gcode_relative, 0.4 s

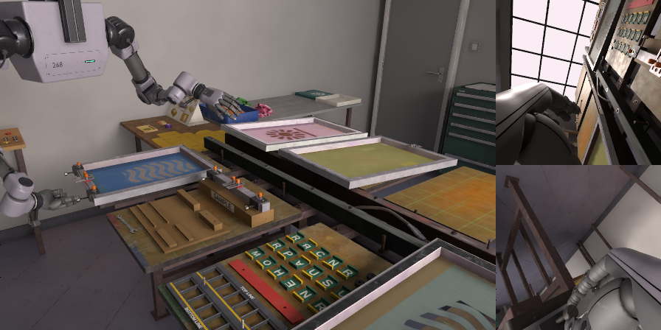R 85 -87 16, 38 92 0, -78 32 -53, 4, tips 13 32 124, 21 57 125, 5 45 63, -12 43 56, -28 40 51. L 427 413 282, 42 53 -74, -90 36 -26, 96, tips 15 12 123, 26 -105 124, 5 -106 125, -16 -106 122, -40 -102 103. Base. Camera 1378 -776 668, -54 76 -36, 81 58 0

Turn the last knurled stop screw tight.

T1 G91 G1 X2.1 Y-1.7 Z1.3 A17.2 B36.7 C6.0 S0.0
